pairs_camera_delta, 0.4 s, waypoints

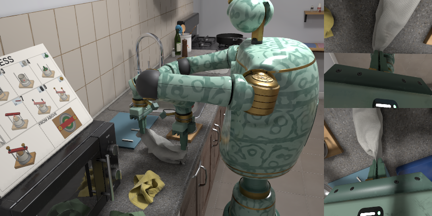R -82 98 1368, 6 92 38, -49 36 -79, 2. L 90 156 1272, 4 92 38, 50 -35 79, 2. Base. Camera 726, -4 -92 -39

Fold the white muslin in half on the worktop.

R: position x=+10 y=-69 z=-5 rotation rx=-1.9 ry=+3.5 rz=-2.3 grip=+2 | L: position x=+5 y=-44 z=+4 rotation rx=-1.4 ry=+2.0 rz=-1.3 grip=-2 | base forward=+0 left=+0 turn_left=+0.0
